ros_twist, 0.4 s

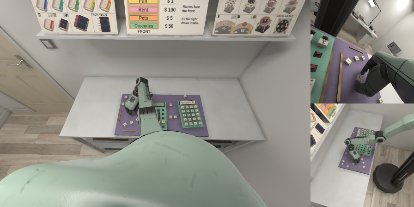R 482 340 884, -4 16 -99, -96 27 8, 19, tips 20 30 149, 20 83 150, 8 53 90, -14 49 79. Base. Camera 94 21 1754, 50 16 -85, 31 -95 0

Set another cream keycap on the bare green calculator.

twist: {linear: {x: -0.002, y: 0.000, z: -0.014}, angular: {x: 0.00, y: 0.00, z: 0.00}}
gripper: {position: 0.000}
thumb: {thumb_x: -0.001, thumb_y: 0.014, thumb_z: 0.001}
index: {index_x: 0.001, index_y: -0.018, index_z: 0.000}
middle: {middle_x: 0.000, middle_y: 0.000, middle_z: 0.000}
ring: {ring_x: 0.000, ring_y: 0.000, ring_z: 0.000}
cmd_vel: {linear: {x: 0.000, y: 0.000}, angular: {z: 0.000}}
